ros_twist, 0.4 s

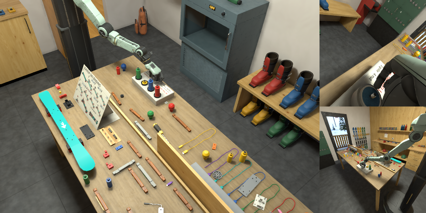R 770 251 906, 5 0 -100, 98 19 4, 26, tips 22 25 129, 23 86 131, 9 54 75, -14 52 68. Base. Camera 2089 -805 2298, -54 45 -71, 64 77 0

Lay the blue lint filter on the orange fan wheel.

twist: {linear: {x: 0.000, y: 0.000, z: 0.000}, angular: {x: 0.00, y: 0.00, z: 0.00}}
gripper: {position: 0.027}
thumb: {thumb_x: -0.001, thumb_y: -0.022, thumb_z: 0.006}
index: {index_x: -0.004, index_y: 0.028, index_z: 0.008}
middle: {middle_x: 0.000, middle_y: 0.000, middle_z: 0.000}
ring: {ring_x: 0.000, ring_y: 0.000, ring_z: 0.000}
cmd_vel: {linear: {x: 0.000, y: 0.000}, angular: {z: 0.000}}
